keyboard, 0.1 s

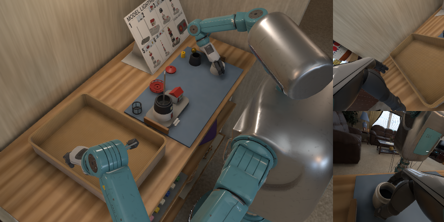R 294 936 1082, 41 90 13, 31 0 -95, 73, tips 15 2 124, 21 91 125, 4 88 125. L -182 728 381, 0 100 0, 84 0 -54, 96, tips 15 12 123, 21 -106 124, 4 -106 125. Base. Camera 975, 3 77 64, 100 -4 0

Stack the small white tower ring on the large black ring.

R> x10 thumb 0 2 0 middle 0 -1 0
